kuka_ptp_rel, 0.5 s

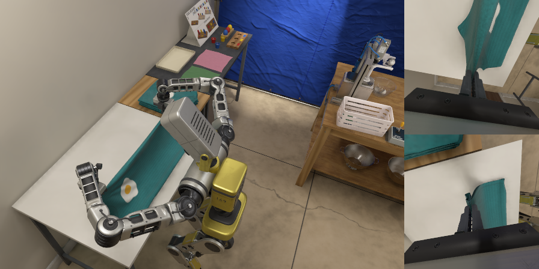R joints 123 60 -116 97 -74 92 -57, 441 -332 196, -1 0 -100, -100 1 1, 4. L joints 123 54 -116 98 -70 89 -51, 444 281 196, -2 0 -100, -100 1 2, 4. Torso joints 358. Base. Camera -224 756 1385, 25 -64 -73, -91 -41 4

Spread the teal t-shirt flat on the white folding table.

R: PTP_REL {A1 5.13, A2 6.01, A3 2.10, A4 8.67, A5 2.59, A6 7.41, A7 4.37}
R: GRIP(5.3)
L: PTP_REL {A1 6.47, A2 5.49, A3 0.65, A4 9.39, A5 3.25, A6 5.57, A7 4.89}
L: GRIP(0.0)
